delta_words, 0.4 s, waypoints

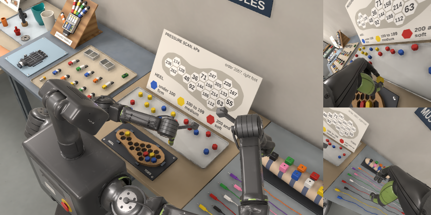R 230 1014 769, -15 98 -11, 70 18 69, 38, tips 15 21 124, 24 73 125, 6 73 125, -10 40 66, -21 39 59. L -15 1308 1094, 0 100 0, 10 0 -99, 8, tips 15 -30 125, 15 -61 126, 6 -44 69, -10 -41 61, -21 -40 55. Base. Camera 1373, -3 71 70, 100 4 0

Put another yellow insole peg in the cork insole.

R near 1 close 1t500500500i500501500m500500500r500500500l500500500 L left 26 near 25 ccw 5 tipleft 1 close 8t500495499i501504499m500500500r500500500l501500499 B500500500
